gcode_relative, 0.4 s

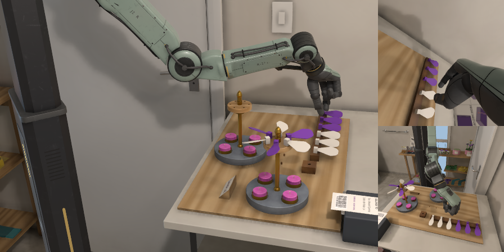R 723 -235 986, 7 -16 -99, 90 44 0, 9, tips 19 36 148, 21 76 150, 8 53 89, -13 48 80. Base. Camera -270 -1365 1622, 38 83 -42, 90 -44 -6

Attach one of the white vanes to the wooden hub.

G91 G1 X-0.1 Y-0.2 Z-23.3 A0.0 B0.0 C0.0 S9.5
